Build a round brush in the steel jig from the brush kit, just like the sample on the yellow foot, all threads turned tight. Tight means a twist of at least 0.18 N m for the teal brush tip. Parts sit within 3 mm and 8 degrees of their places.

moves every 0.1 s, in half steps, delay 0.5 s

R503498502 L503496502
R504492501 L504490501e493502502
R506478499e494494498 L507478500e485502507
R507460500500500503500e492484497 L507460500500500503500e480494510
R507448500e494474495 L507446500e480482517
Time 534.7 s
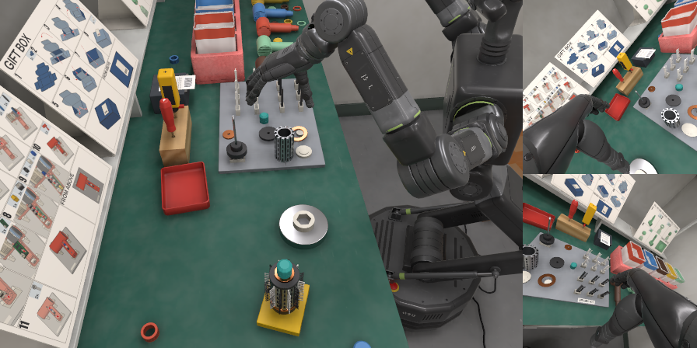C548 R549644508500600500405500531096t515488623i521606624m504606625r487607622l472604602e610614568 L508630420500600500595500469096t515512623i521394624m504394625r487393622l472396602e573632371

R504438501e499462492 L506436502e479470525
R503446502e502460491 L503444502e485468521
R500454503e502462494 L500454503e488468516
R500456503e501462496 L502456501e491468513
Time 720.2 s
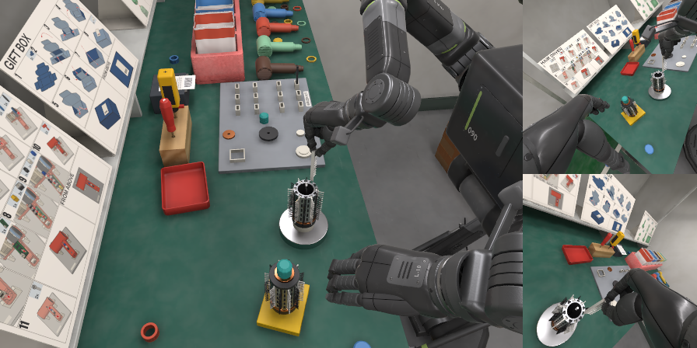C548 R525648400491599509429488570000t516539624i517552626m507545562r490543556l478542551e562587454 L537626310508598516589500454096t515512623i521394624m504394625r487393622l472396602e608632284

hold
R502502501
hold
hold
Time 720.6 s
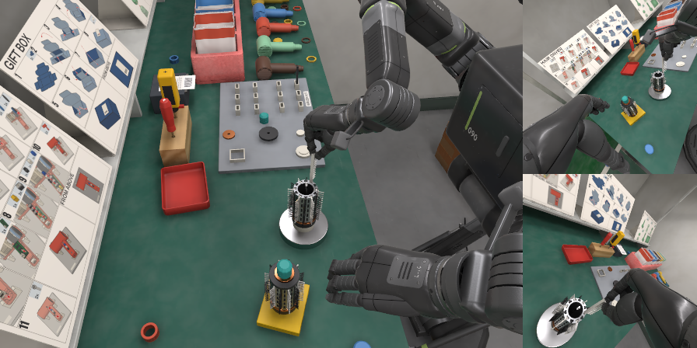C548 R525650400491599509430487570000t516539624i517552626m507545562r490543556l478542551e561588454 L537626310508598516589500454096t515512623i521394624m504394625r487393622l472396602e608632284

R502498504
R502510504500492500500
R499534504500476500500
R499554504500464500500
R499562504500460500500
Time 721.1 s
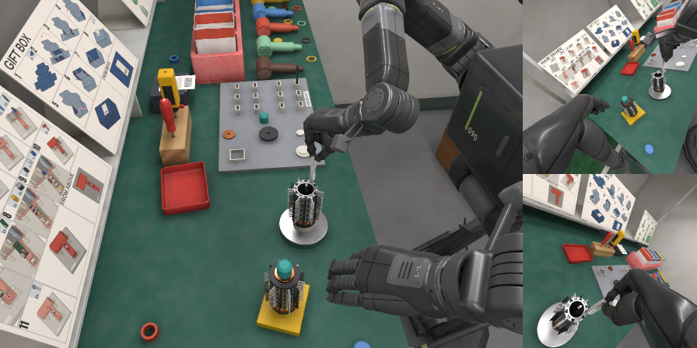C548 R525651400491599509430487570000t516539624i517552626m507545562r490543556l478542551e561588453 L537626310508598516589500454096t515512623i521394624m504394625r487393622l472396602e608632284

R501556506500460500500
R502546504500458500500
R501530506499458502500
R495516506499460502500e496502539
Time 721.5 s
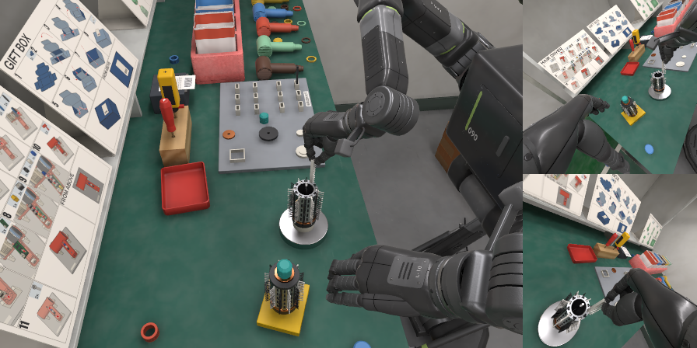C548 R525656400490599508423487563000t516539624i517552626m507545562r490543556l478542551e560589455 L537626310508598516589500454096t515512623i521394624m504394625r487393622l472396602e608632284

R492506507500460500500e498500543
R490502507500460500500e498502546
R490500507498460499500
R490498507498462499500
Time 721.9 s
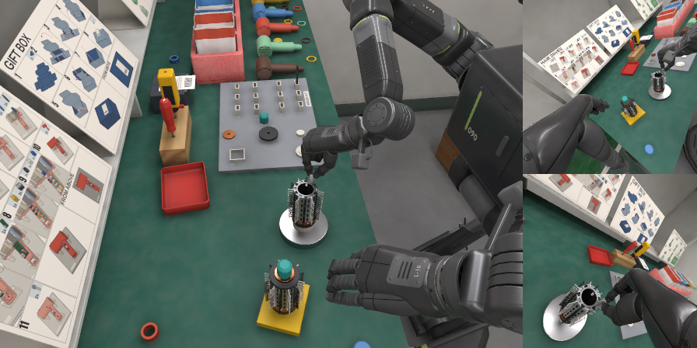C548 R525666400488599505409487539000t516539624i517552626m507545562r490543556l478542551e556593461 L537626310508598516589500454096t515512623i521394624m504394625r487393622l472396602e608632284

R491498506500462500500
R489498504499460502500
R492496504499468502500t501506498i501494498
R496494505t501500500i500499500
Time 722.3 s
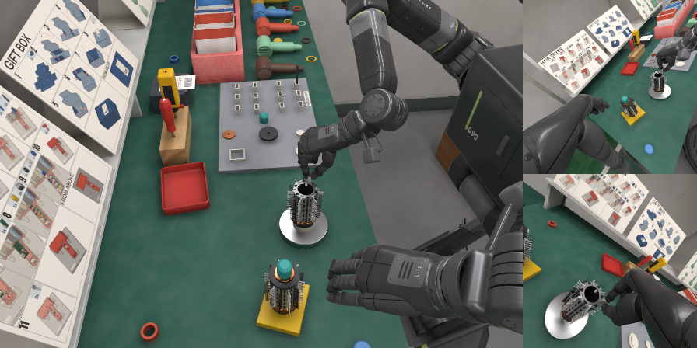C548 R523668401487599502402487512000t517539624i517552626m507545562r490543556l478542551e556593469 L537626310508598516589500454096t515512623i521394624m504394625r487393622l472396602e608632284

R500492503t500499500i500501500
Rt500499500i500501500
R502496501500500500500t500498500i500502500
Rt500498500i500505500
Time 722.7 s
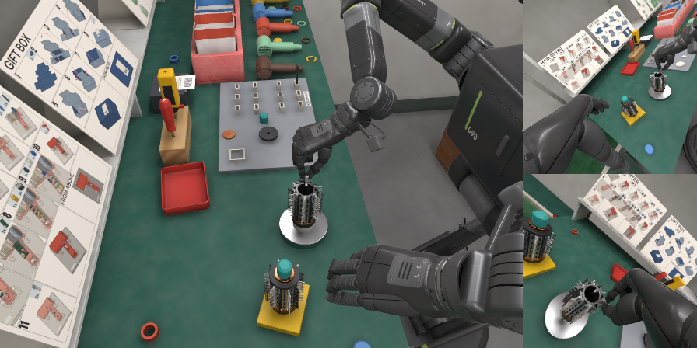C548 R520668401487599498402487484000t517538624i517552626m507545562r490543556l478542551e555596481 L537626310508598516589500454096t515512623i521394624m504394625r487393622l472396602e608632284

Rt499494499i498514499m500499504r500498504l500498503
Rt498493500i497517499m500498507l500499503
Rt498496500i498509498m500499508r500498507l501498506
R503496502t499500501i499502500m500500506r500500504l500500504
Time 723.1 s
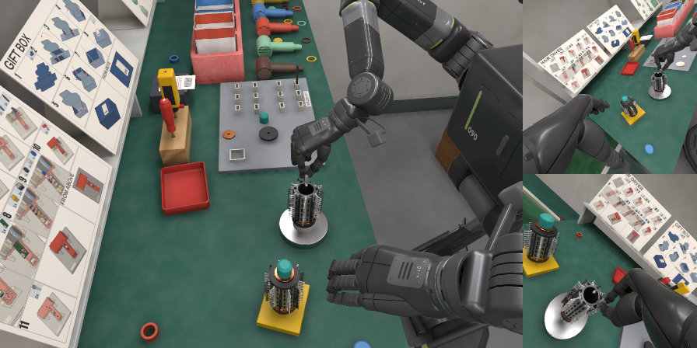C548 R520667401487599498402487482000t517536624i518551626m507545562r490543556l478542551e556596482 L537626310508598516589500454096t515512623i521394624m504394625r487393622l472396602e608632284

R503480502t500502501i500497501m499500505r500500504l500500503
R501466508t500502500m499500502l500500502
R502466534500502500500m500500502r500500502
R504476565498504499500r500500502
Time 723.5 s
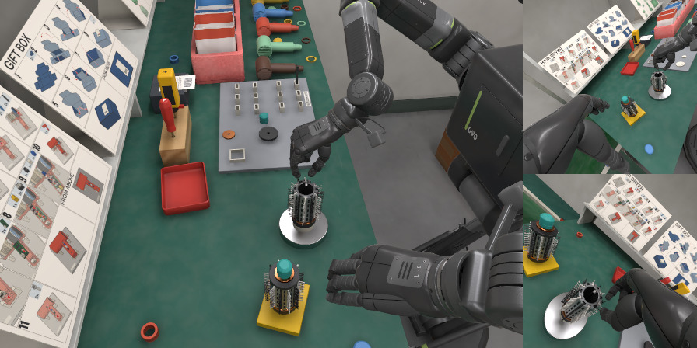C548 R520667401487599498402487482009t516529624i516564625m507543568r490541559l478541553e555596482 L537626310508598516589500454096t515512623i521394624m504394625r487393622l472396602e608632284

R506492596498506499500l500500501e530502587
R506502616500506500500r500499501e538510600
R507508622501506498500l501499501e543520606
R507508622501506498500e548530607
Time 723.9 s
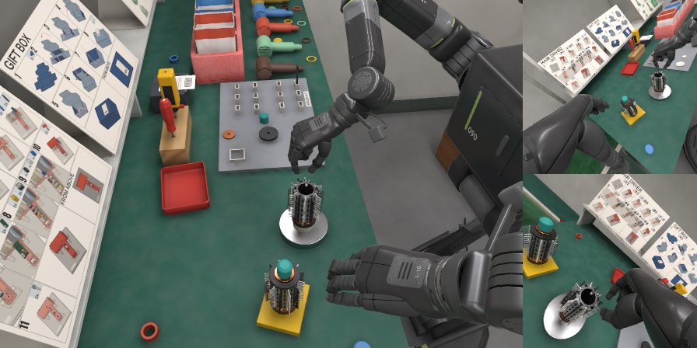C548 R520663402487599498402487482007t515531625i515563626m506543573r490541564l478540558e556595483 L537626310508598516589500454096t515512623i521394624m504394625r487393622l472396602e608632284

R508508620501508498500e555538608
R508510620501508498500e562546605
R508510620501506498500e566568603
R507510622501506498500e571584602
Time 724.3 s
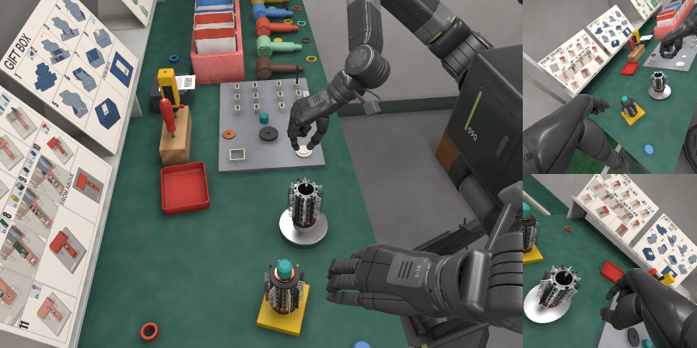C548 R521662421488599498402487486007t515531624i516562626m507543574r490541566l478540559e562595499 L537626310508598516589500454096t515512623i521394624m504394625r487393622l472396602e608632284

R506508624500508500500
R505508621498508499500
R505510621501508498500
R507510619501506498500
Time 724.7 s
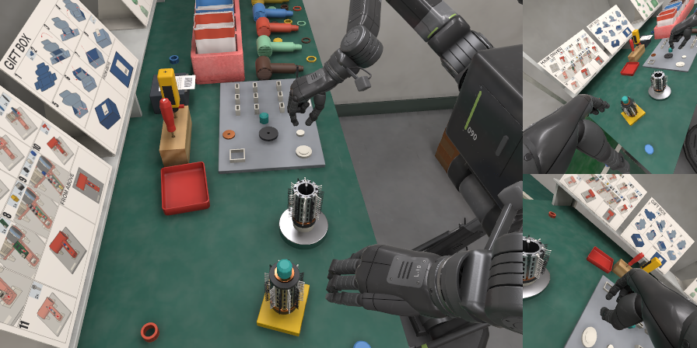C548 R522664444489599498401489490007t515531624i516562626m507543574r490540566l479539559e573602520 L537626310508598516589500454096t515512623i521394624m504394625r487393622l472396602e608632284

R507508619501506498500
R505508621501508498500
R505508621501508498500
R507510619501508498500
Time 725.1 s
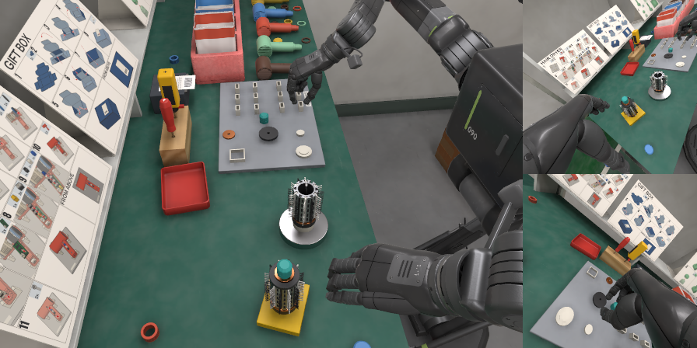C548 R523666468489599498401489495007t515531624i516562626m507543574r490540566l479539559e588620539 L537626310508598516589500454096t515512623i521394624m504394625r487393622l472396602e608632284

R507510619501508498500
R507508619501506498500e556558499
R505508618501506498500e545550496
R505510615500506500500e536538494
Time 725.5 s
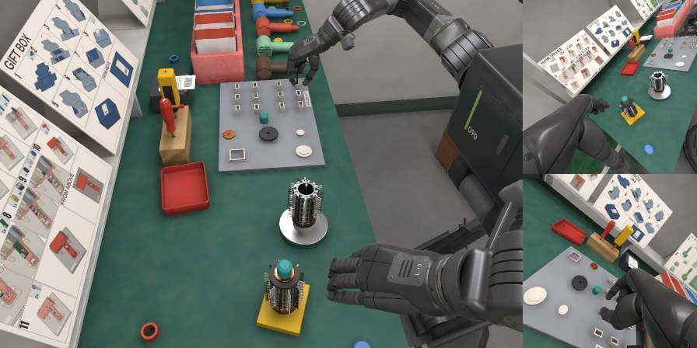C548 R524669495490600499400490500007t515531624i516562626m507543574r490540566l479539559e609642548 L537626310508598516589500454096t515512623i521394624m504394625r487393622l472396602e608632284

R504518600501508498500e532526497
R504526580e524524495
R501530546502504501500e518516496
R500532517e515514496
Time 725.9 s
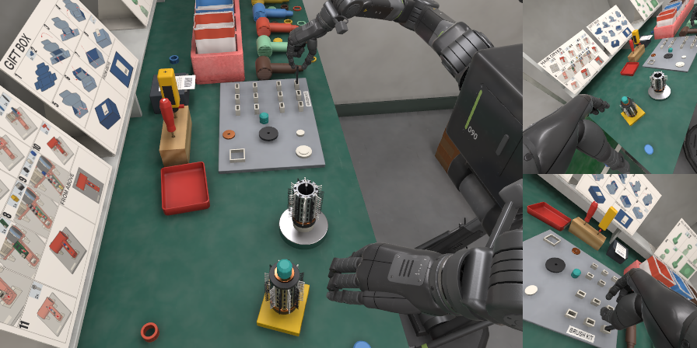C548 R525670516491600499400491504007t515531624i516562626m507543574r490540566l479539559e618651549 L537626310508598516589500454096t515512623i521394624m504394625r487393622l472396602e608632284

R500522500
hold
hold
hold
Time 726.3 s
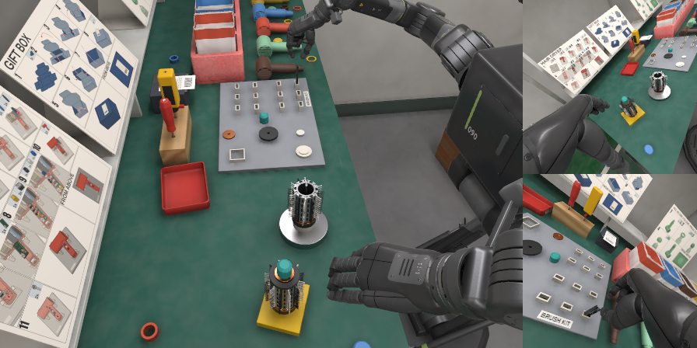C548 R526675535492600500401492508007t515531624i515562626m507543574r490540566l479539559e625657548 L537626311508598516589500454096t515512623i521394624m504394625r487393622l472396602e608632284

hold
hold
R500498497
R498498496
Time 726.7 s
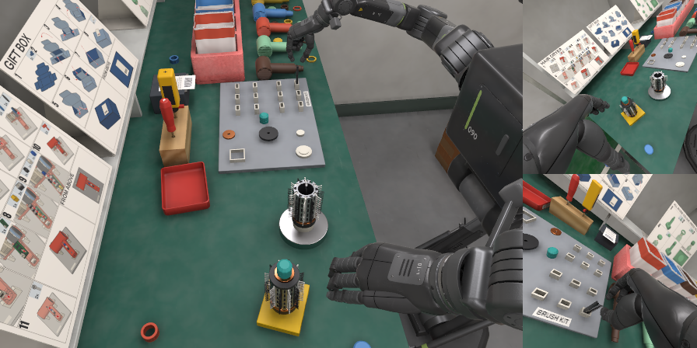C548 R526678535491600500401491509007t515531624i516562626m507543574r490540566l479539559e627659547 L537626311508598516589500454096t515512623i521394624m504394625r487393622l472396602e608632284

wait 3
R501510496501500498500
R501520496t500502500i500496500
R501528496t500504500i501494500
R501526498t500504500i501494500
R501516498t500504500i501493500
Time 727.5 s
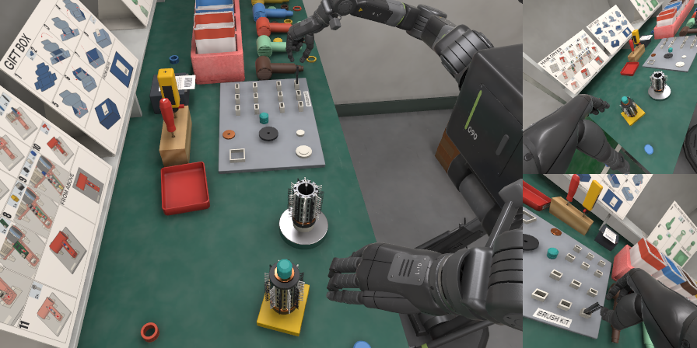C548 R526678535491600500401491509007t515531624i515562626m507543574r490540566l479539559e626659547 L537626310508598516589500454096t515512623i521394624m504394625r487393622l472396602e608632284

Rt500504500i501494499
Rt500504500
Rt500504500i500497499
Rt500503499i500495499
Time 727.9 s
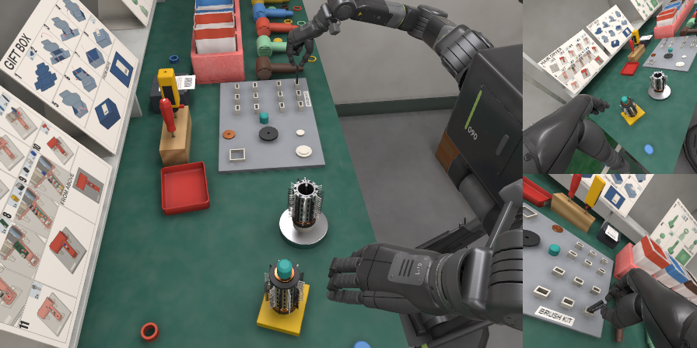C548 R526683534492600501401492509002t515534624i516558626m507543574r490540566l479539559e627659547 L537626310508598516589500454096t515512623i521394624m504394625r487393622l472396602e608632284

R500490500t500507497i501489497m500500497r500500497l500500498
R500478500t501511495i503485494
R498468496i502487495m500500497r500500497l501500497
R498462489500502500500t501514495i502488495m500500497r500500497e486494502
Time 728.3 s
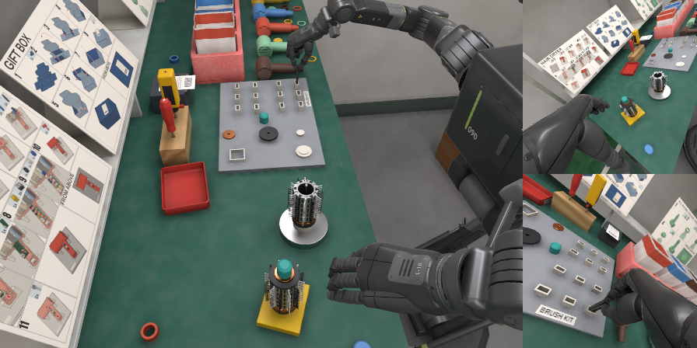C548 R526684534492600501401492509000t515537625i517553626m507543574r490540566l479539559e628659547 L537626311508598516589500454096t515512623i521394624m504394625r487393622l472396602e608632284

R500462466500506500500m500500497r500500497l501501497e479492502
R500466436500510500500t502514496m500500497r500500497e476480505
R499472407501512498500e467468508
R498472392501514498500t502513496m500500497r500500497l500500498e450452508
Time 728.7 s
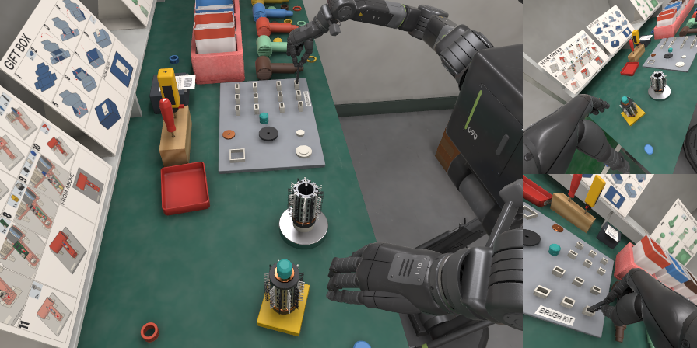C548 R526682535492600501401492509000t515537624i517550625m507543571r490540564l479539558e628659547 L537626311508598516589500454096t515512623i521394624m504394625r487393622l472396602e608632284

R498470384500516500500e435438504
R499470380500518500500i502487495m500500497r499501498l500500498
R499470380500518500500
R499470380500518500500
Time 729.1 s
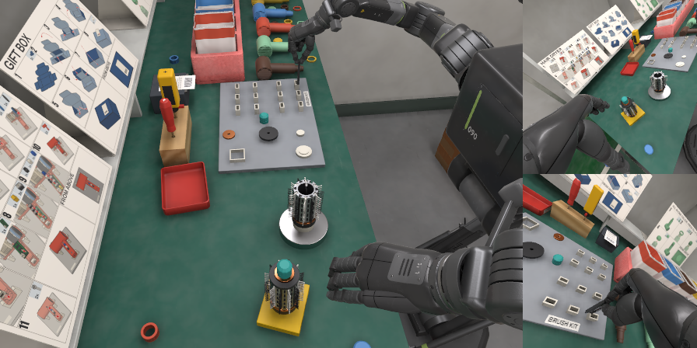C548 R526675526492600501401492514000t515538624i517551625m507543568r491540560l479540554e624657548 L537626311508598516589500454096t515512623i521394624m504394625r487393622l472396602e608632284

R499470380498516499500m500501499r500501499l500501499e397390464
R499470380498516499500e393382443
R498470382498518499500e395382427
R499472380498518499500m500501499r500502499l500501499e396394411
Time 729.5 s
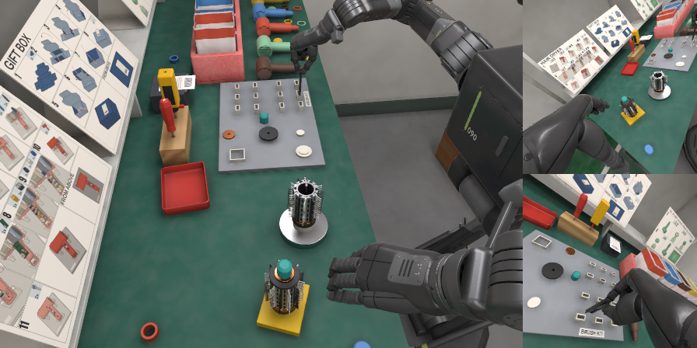C548 R526669503492600503403491524000t515538624i517551625m507544565r490540558l479540552e612645549 L537626310508598516589500454096t515512623i521394624m504394625r487393622l472396602e608633284

R499470383500516500500e406406398
R501470381500516500500e414416387
R501470381499518502500e424426377
R501470381497518500500e435438373
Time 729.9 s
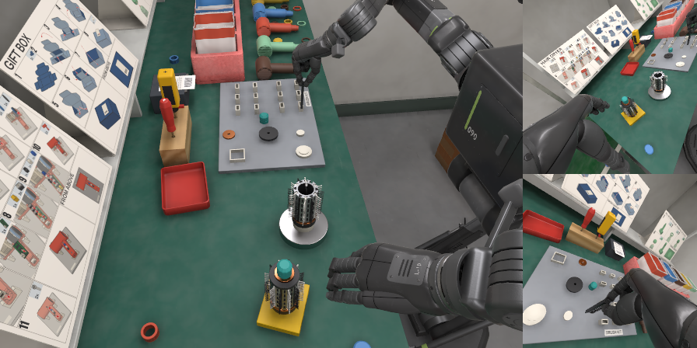C548 R526664480493600503407492535000t515538624i517551625m507544563r490541557l478541551e592624542 L537626310508598516589500454096t515512623i521394624m504394625r487393622l472396602e608632284

R501470381498516499500
R501470384500516500500
R501470384500516500500e475454365
R501470384500516500500e492450362
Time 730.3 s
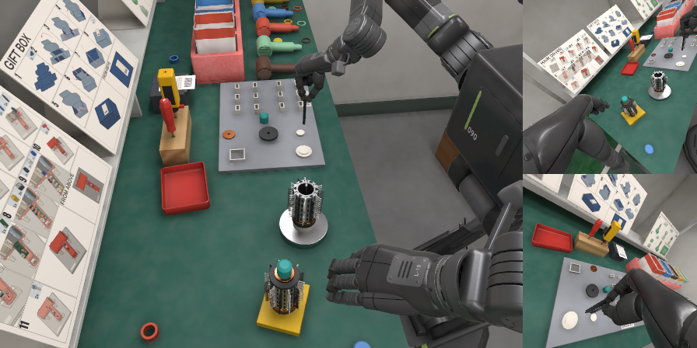C548 R525658457493600504412492546000t515538624i517551625m507545562r490543556l478542550e573605522 L537626310508598516589500454096t515512623i521394624m504394625r487393622l472396602e608632284

R501470387499516502500e510452366
R501470391499516502500e516464370
R501474404497514500500e514482386
R500478423498512499500
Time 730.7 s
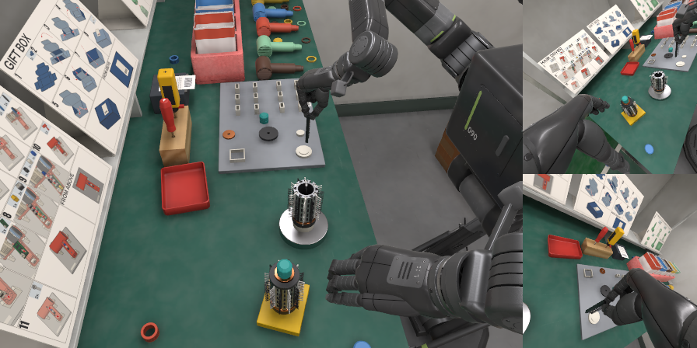C548 R525653433493600505418492556000t515538624i517551625m507545562r490543556l478542550e562594497 L537626310508598516589500454096t515512623i521394624m504394625r487393622l472396602e608632284

R502488447500508500500
R500494470499504502500
R501498486499502502500
R501502496
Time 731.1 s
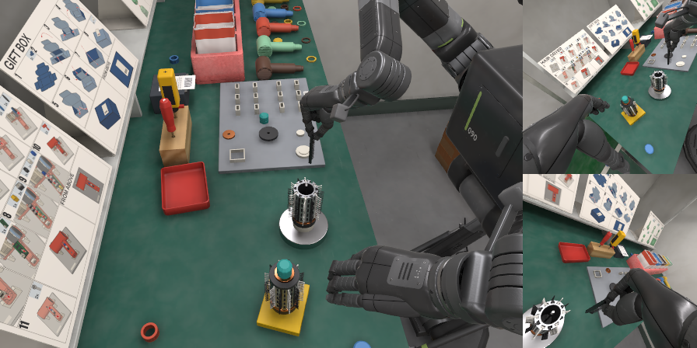C548 R525647408494600506425492566000t515538624i517551625m507545562r490543556l478542550e563584464 L537626310508598516589500454096t515512623i521394624m504394625r487393622l472396602e608632284

R503506500
R502508501
R503506502
hold
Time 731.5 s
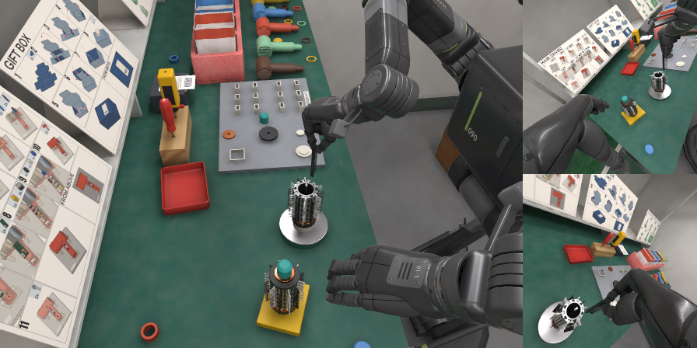C548 R525645400494600506428492569000t515538624i517551625m507545562r490543556l478542550e563585456 L537626310508598516589500454096t515512623i521394624m504394625r487393622l472396602e608632284

hold
hold
hold
hold
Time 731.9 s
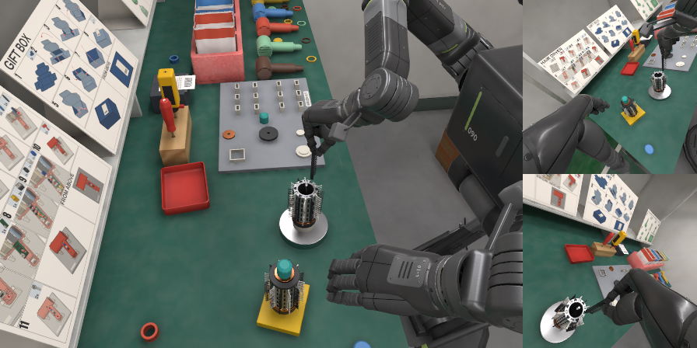C548 R525647399494600506428492569000t515538624i517551625m507545562r490543556l478542550e563586454 L537626310508598516589500454096t515512623i521394624m504394625r487393622l472396602e608632284

R504498505
hold
hold
R502498504
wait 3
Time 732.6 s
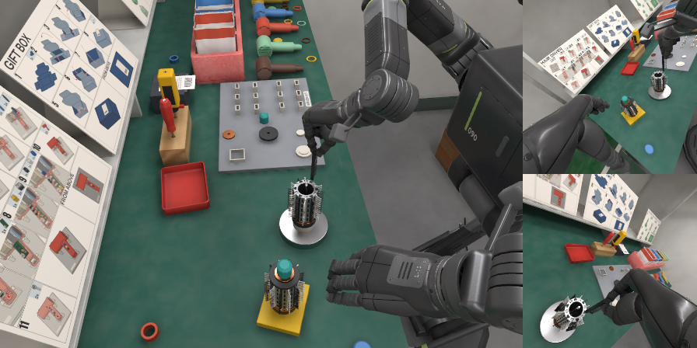C548 R525647399494600506428492569000t515538624i517551625m507545562r490543556l478542550e563586455 L537626310508598516589500454096t515512623i521394624m504394625r487393622l472396602e608632284

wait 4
R502502504497500500500
R501506506496500502500
R499506504
R500506503
R502506501
R503508502t503513495
R502508504
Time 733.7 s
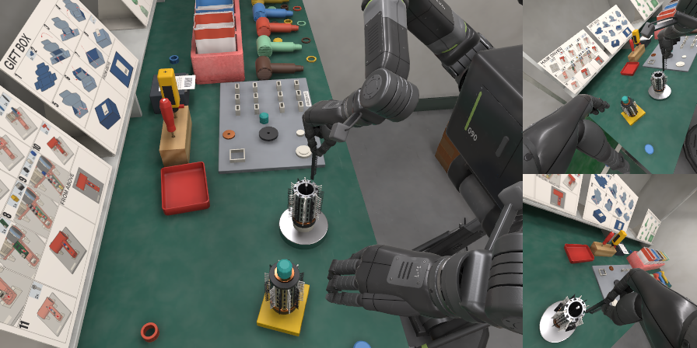C548 R525647399494600506428492569000t515538624i517551625m507545562r490543556l478542550e563586455 L537626310508598516589500454096t515512623i521394624m504394625r487393622l472396602e608632284

R502508504
hold
hold
R502500501
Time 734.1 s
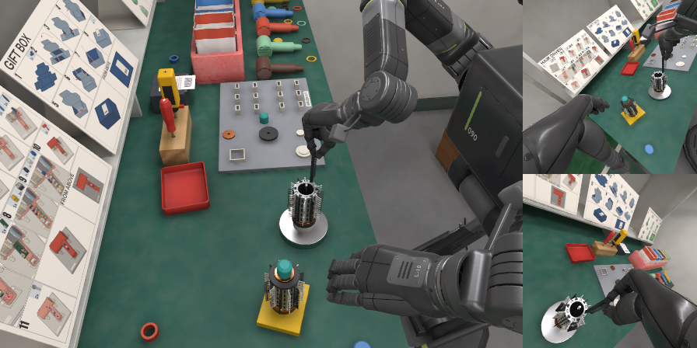C548 R525649399493600504428492569000t515538624i517551625m507545562r490543556l478542550e562586456 L537626310508598516589500454096t515512623i521394624m504394625r487393622l472396602e608632284

hold
hold
R502498504
R502502504500504500500
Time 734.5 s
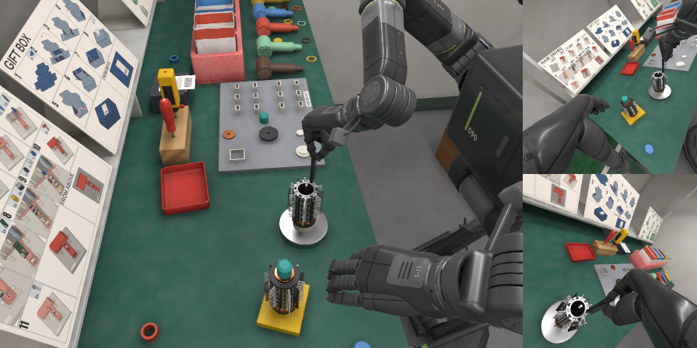C548 R525651400493600504428492569000t515538624i517551626m507545562r490543556l478542550e562587456 L537626310508598516589500454096t515512623i521394624m504394625r487393622l472396602e608632284

R503522502500516500500
R504546501500530500500
R504560498500538500500
R503560500500540500500e470554466
